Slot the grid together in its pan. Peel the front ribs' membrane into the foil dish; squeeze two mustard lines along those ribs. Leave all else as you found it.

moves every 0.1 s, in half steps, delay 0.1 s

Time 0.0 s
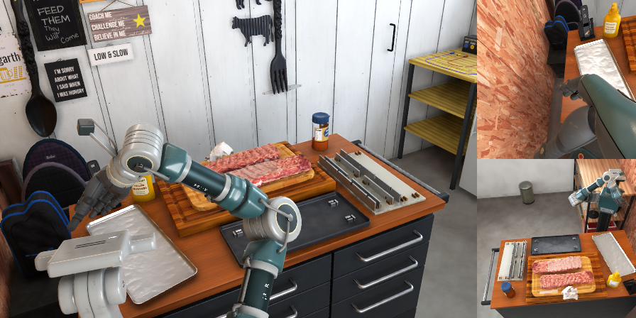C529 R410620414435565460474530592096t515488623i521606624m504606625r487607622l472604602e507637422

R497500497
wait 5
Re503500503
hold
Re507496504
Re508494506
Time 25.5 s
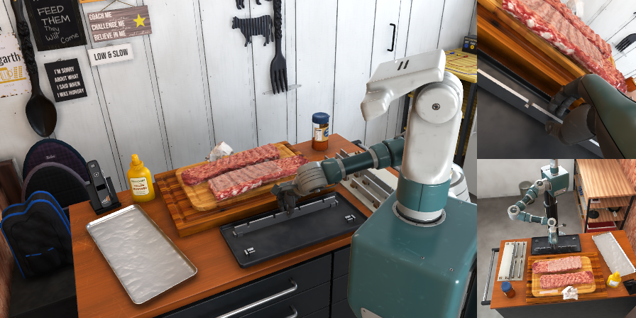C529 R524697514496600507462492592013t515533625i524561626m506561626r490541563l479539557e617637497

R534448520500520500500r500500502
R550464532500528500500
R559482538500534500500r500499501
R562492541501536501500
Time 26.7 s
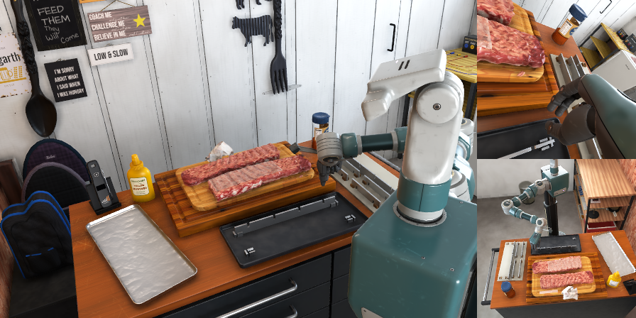C529 R558686537499600509529491595013t515533625i524561626m506561626r490540566l479539559e632630492

R562498541500536500500
R562498541501536501500
R562498541501536501500
R560498539500536500500
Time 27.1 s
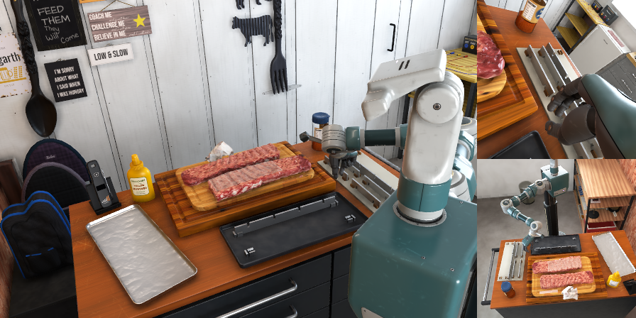C529 R573686548501600509557491582013t515533625i524561626m506561626r490540566l479539559e634629490

R562498538500536500500
R562498541501536501500
R562498541501538501500
R560500539500536500500e489496508
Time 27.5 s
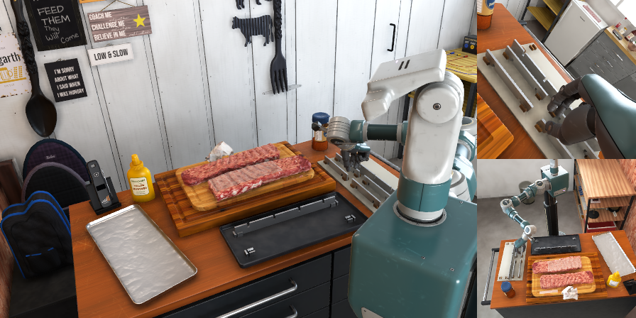C529 R587686558503600509577492563013t515533625i524561626m506561626r490540566l479539559e634630491

R560506539500536500500
R560512539501536501500
R550526532501530499500
R534536520501518499500
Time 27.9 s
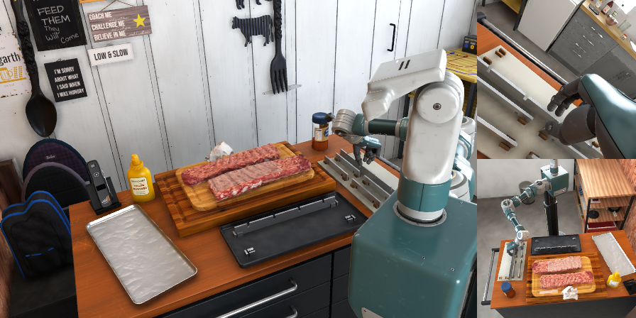C529 R600688567505600508591493540013t515533625i524561626m506561626r490540566l479539559e630630493

R515532507500510500500
R506514500
R500502497
hold
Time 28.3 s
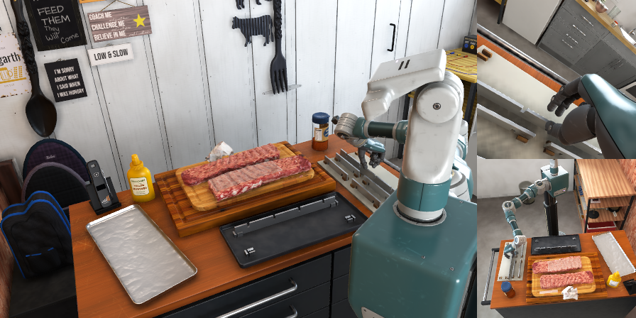C529 R603694569505600507594492534013t515533625i524561626m506561626r490540566l479539559e629631493

hold
R499514496
R496528496500498500500
R497532497
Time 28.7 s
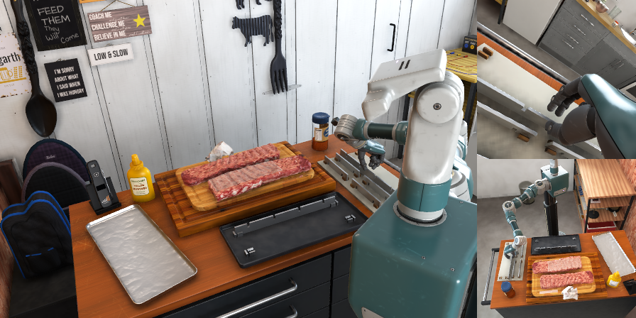C529 R603697569505600507593492535013t515533625i524561626m506561626r490540566l479539559e628632493

R500528497
R501516496
hold
hold
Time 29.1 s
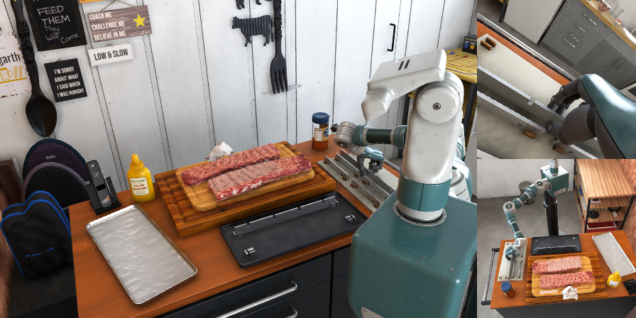C529 R603701569505600507593493535013t515533625i524561626m506561626r490540566l479539559e627633494

Rt500503500i500496500m500496500
Rt500506500i500494500m500494500
Rm500494500
Rt500505500i499494500m500494500
R500494497t500506500i499494500m500494500
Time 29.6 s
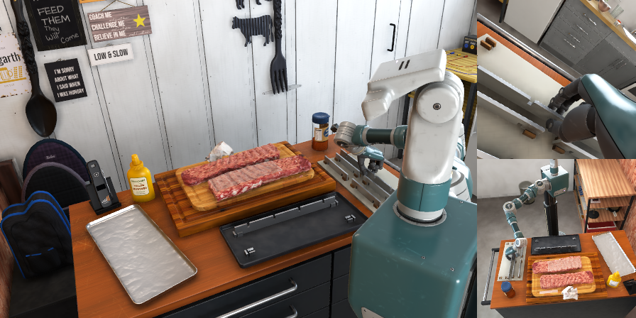C529 R603701569505600507593493535003t515537625i524556626m506556626r490540566l479539559e627633494

R500476497t501507498i499497499m500497498
R500458497t501514495i499495497m499495496r500500498l500501498
R501448496t502519491i498492495m499493494r500500497l501500497
R501452496t502518492l501501497
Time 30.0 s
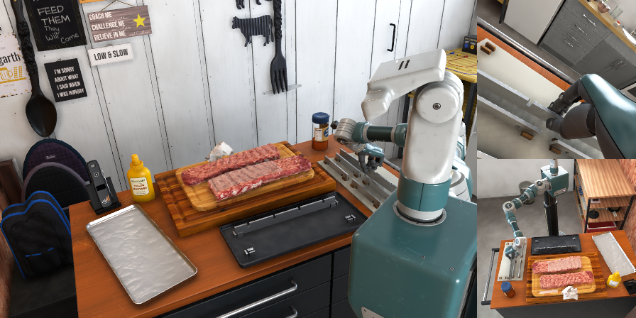C529 R603697569505600507593492535001t515538625i524554627m506554626r490540565l479539559e628632493

R499470496t502519493i498490496m499489496r500500497l501501498
R499488496r500500497l501500498
Rl500500498
Rr500500497l500500498
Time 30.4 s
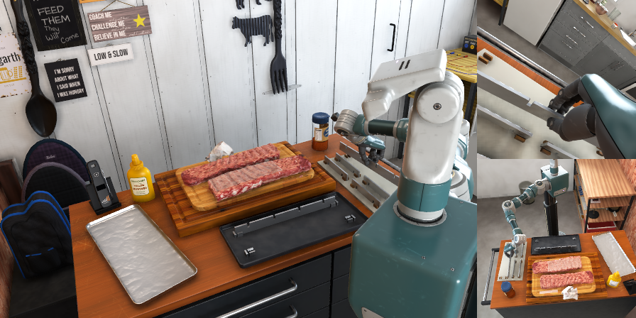C529 R603690569505600507593492535000t515539624i525553626m505554626r490540562l479540556e629631493

R499494493500498500500
R488476481500490500500t503520493r500501497l500501498
R474456467501478499500
R463448453501470499500
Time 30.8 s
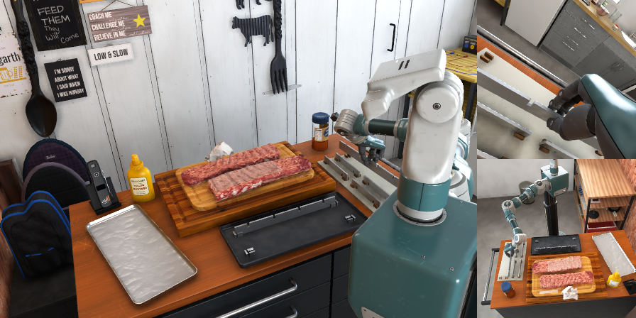C529 R602689568505600507592492538000t514538625i525553626m505553626r491540559l479540553e631630492

R454450444501464501500r499501499l500501498
R450458440500462503500
R449468438500462500500
R447478437500462500500r500501499
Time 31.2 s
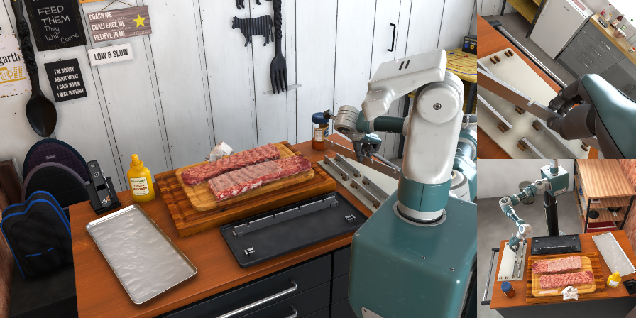C529 R592679557503600509580492560000t515539625i525553626m505553626r490541557l478542551e638627488

R447484437501464501500
R446490435500464503500
R446496435499462501500
R446498435500462500500
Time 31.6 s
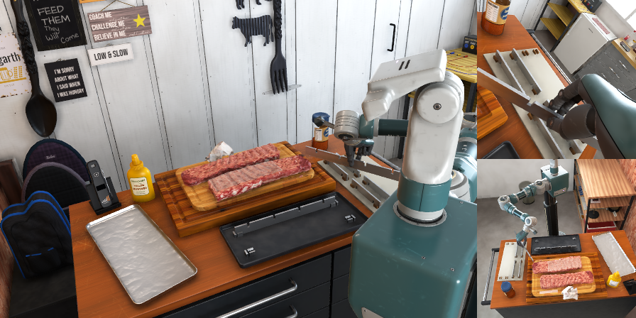C529 R579675542499600510557492582000t515539625i525553626m505553626r490542556l478542551e642626486

R443498435501462501500
R445498434501462501500
R446498435501462501500
R446498435500462500500
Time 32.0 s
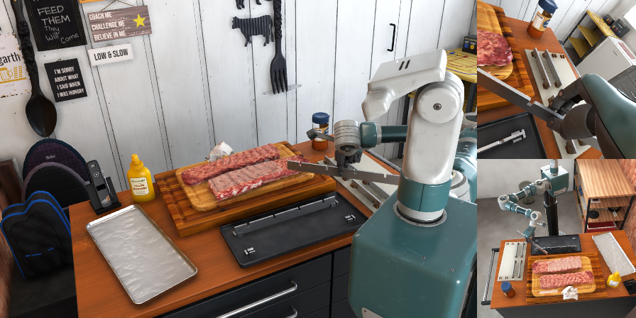C529 R567675528496599510531492595000t515539625i525553626m505553626r490542556l478542551e642626485

R443498435499462501500
R443502435501464501500
R443508433501464501500
R442516431500462500500
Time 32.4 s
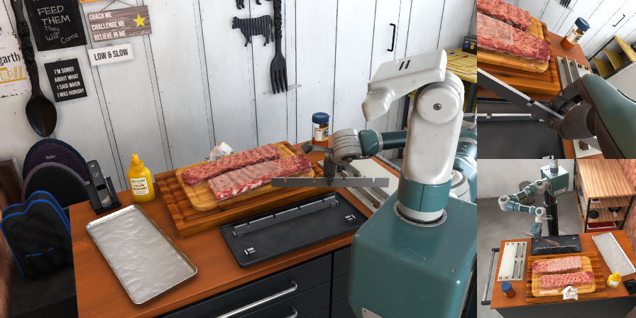C529 R554676515493599509504491600000t515539625i525553626m505553626r490542556l478542551e639627488

R443524433500464500500e477508517
R447534437500468500500e474510517
R451540444500472503500e471514514
R456548448500476503500e469520514
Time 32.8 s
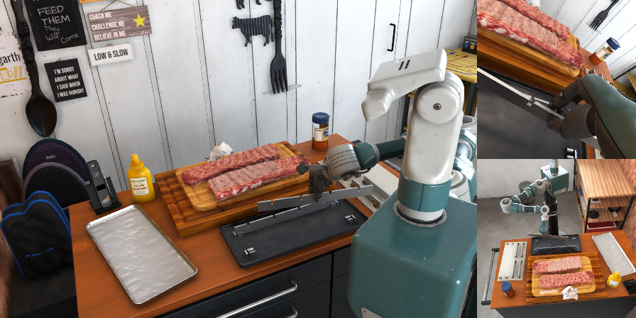C529 R542682501491599507479491597000t515539625i525553626m505553626r490542556l478542551e632630492

R460552453501480501500
R467550460500484500500
R475542468500488500500
R488524481
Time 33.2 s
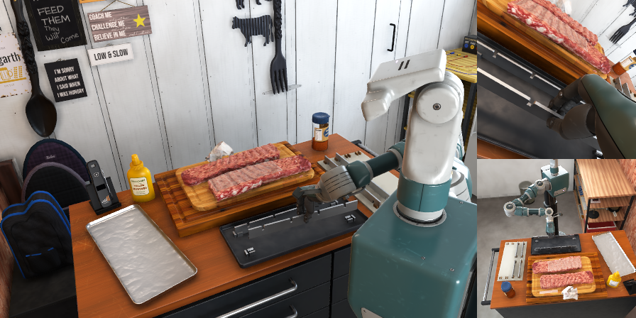C529 R534693492489599505465491593000t515539625i525553626m505553626r490542556l478542551e624636495

Rt502520493i497489496r500501499
R500498497
R500498497
hold
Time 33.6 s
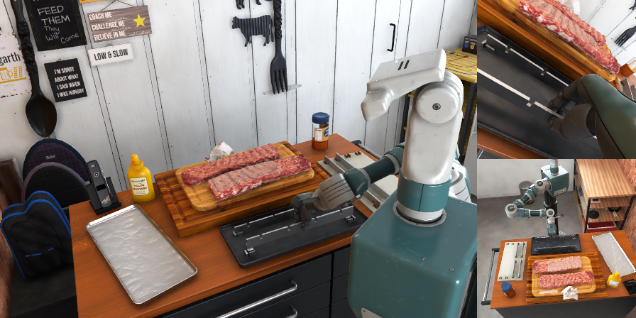C529 R533695491489599505464491593000t515538625i525553626m505553626r490543556l478542551e624636495

R499504499500500497500
R497508500497500494500
R499512499499500496500
R499512499
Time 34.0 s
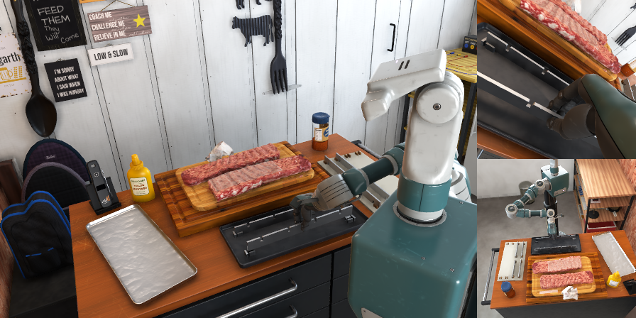C529 R533697491491600504464493593000t514538625i525552626m505553626r490543556l478542551e622637495

R500514497
R500514497
R501520496
R501526496
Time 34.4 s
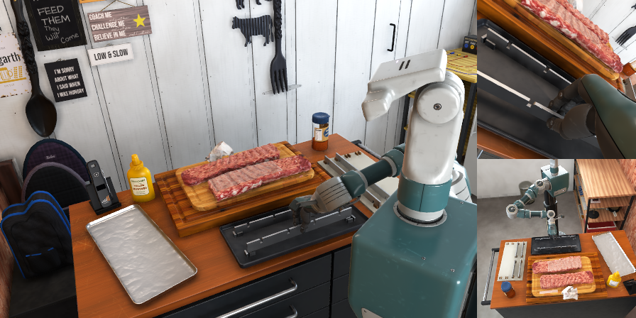C529 R533698491491599505464492593000t514538625i525552626m505553626r490543556l478542551e622638495

Rt503520492i497491496
hold
hold
R500504497499500499500
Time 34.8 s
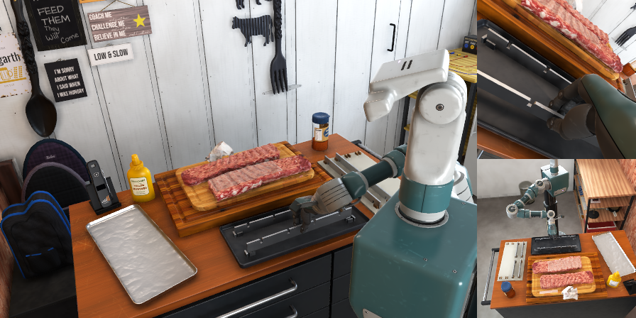C529 R533699491490599506464491593000t514539625i525552626m505553626r490543556l478542551e622638495

R500486497500500500500
R500486497501502501500
R499488496501504501500
R500494494500504500500
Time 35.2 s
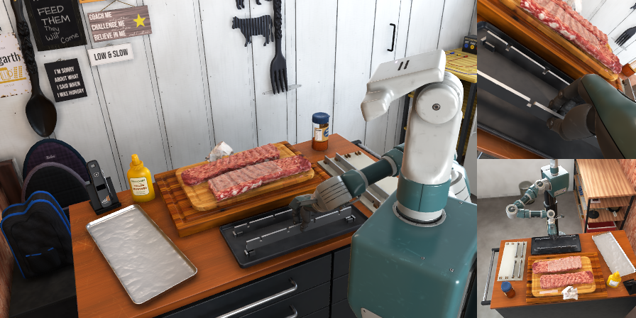C529 R532697492490599505464491593000t514539625i525553626m505554626r490543556l478542551e622638495

R501498496
R500504497
R500510497
R500512497
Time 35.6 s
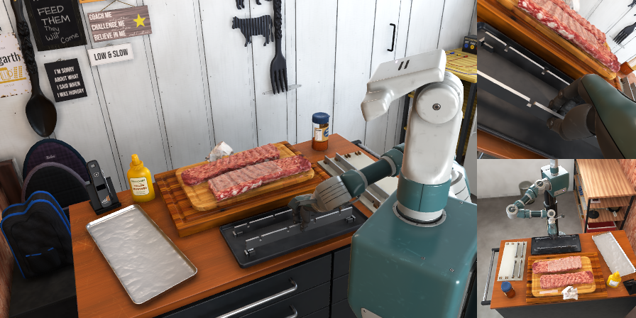C529 R532697491490599505466491594000t514539625i525553626m505554626r490543556l478542551e622638496

R500510497
R500510497
R500510497
R500512497
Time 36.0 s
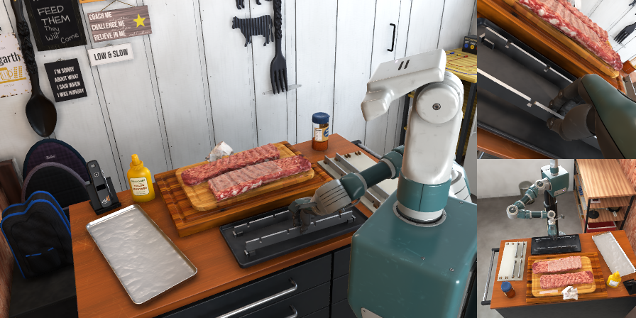C529 R532700491490599505466492594000t514539625i525553626m505554626r490543556l478542551e621639495

R500514497
R500514497
hold
hold
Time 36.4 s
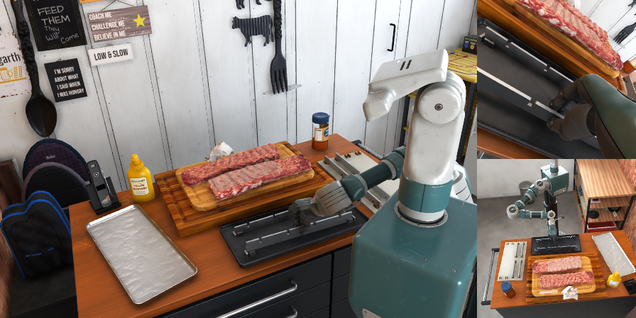C529 R532700491489599506466491593000t514539625i525553625m505553626r490543556l478542551e621639495

R500502497
R500492497
R500490497
hold
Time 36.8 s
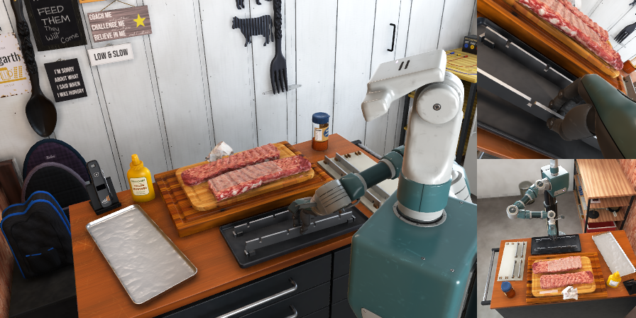C529 R532700491490599505466492594000t514538625i525553626m505553626r490543556l478542551e621639495

R501500496
R503506497
R501508499
R500508497
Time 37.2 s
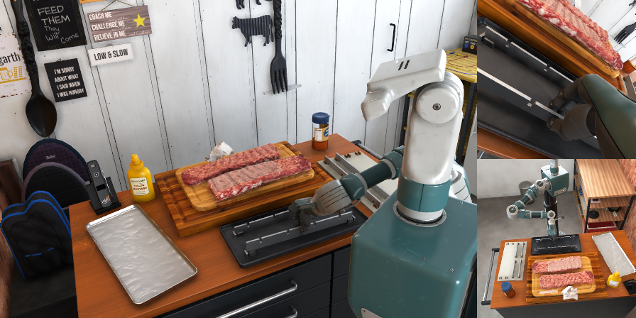C529 R532700491490599505466491594000t514539625i525553626m505553626r490543556l478542551e621639495

R500512497
R500514497
R500514497
hold
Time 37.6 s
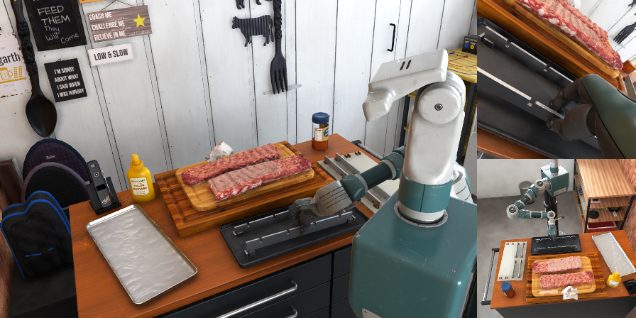C529 R532700491489599506466491593000t514539625i525553625m505553626r490543556l478542551e621639495

hold
R501502496
R501492496
R503490497
hold
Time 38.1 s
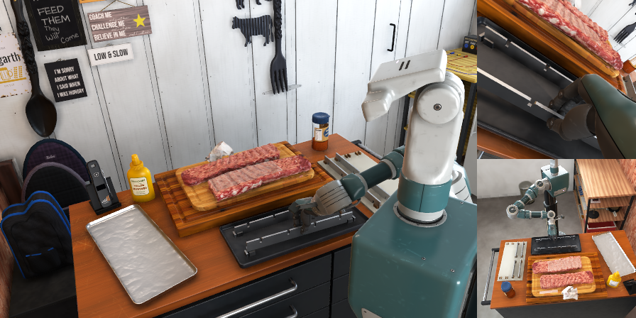C529 R533700491490599505466492594000t514538625i525553626m505553626r490543556l478542551e622639495

R503500494
R501506496t502519493i497491497m500489494
R500508497
R500508497
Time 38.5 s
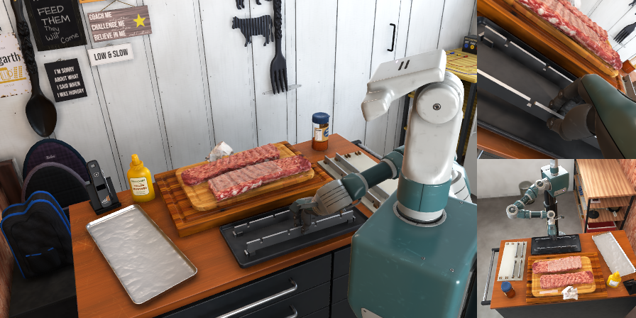C529 R533700491490599505466492594000t514538625i524553626m505553626r490543556l478542551e622639495

R499508496
R499508496
R500504497
hold
